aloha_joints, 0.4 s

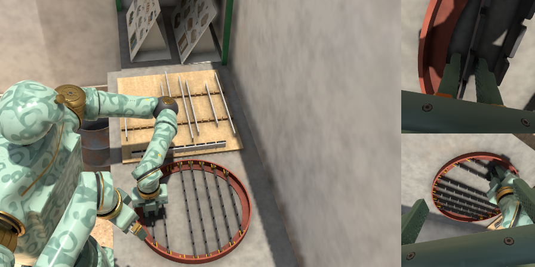R joints 131 47 -84 120 156 -106 49, 370 -129 311, 10 26 -96, -89 45 3, 110. L joints 82 29 -86 122 113 -116 60, 366 78 22, 0 0 -100, 94 34 0, 20. Torso joints 301. Base. Camera 612 -595 1176, -9 67 -74, 98 17 3
[1.424, 0.501, -1.505, 2.132, 1.979, -2.017, 1.056, 0.18, 2.286, 0.817, -1.463, 2.092, 2.723, -1.851, 0.852, 1.00, 0.301, 0.000, 0.000, 0.000]

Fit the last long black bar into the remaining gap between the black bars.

[1.484, 0.506, -1.498, 2.149, 2.046, -2.023, 1.074, 0.18, 2.286, 0.817, -1.463, 2.092, 2.723, -1.850, 0.853, 1.00, 0.301, 0.000, 0.000, 0.000]
